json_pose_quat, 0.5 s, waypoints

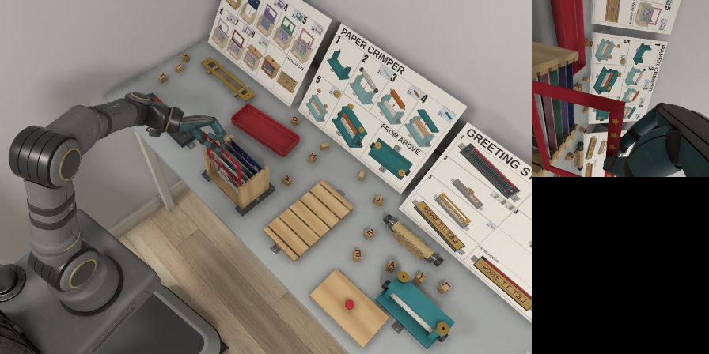R 483 -43 207, -9 -81 -57, 98 -17 9, 0, tips 13 34 104, 14 46 105, 6 37 60. Base. Camera 55 -513 1079, 42 32 -85, 61 -79 1
{"arm": {"position": [0.483, -0.043, 0.207], "rotation": [0.328, 0.692, 0.555, -0.325], "gripper": 0.000, "thumb": [0.013, 0.034, 0.104], "index": [0.014, 0.046, 0.105], "middle": [0.006, 0.037, 0.060]}, "base": [0.000, 0.000, 0.000]}

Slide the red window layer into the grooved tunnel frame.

{"arm": {"position": [0.482, -0.044, 0.202], "rotation": [0.320, 0.699, 0.558, -0.313], "thumb": [0.013, 0.035, 0.104], "index": [0.014, 0.044, 0.105]}, "base": [0.000, 0.001, 0.000]}
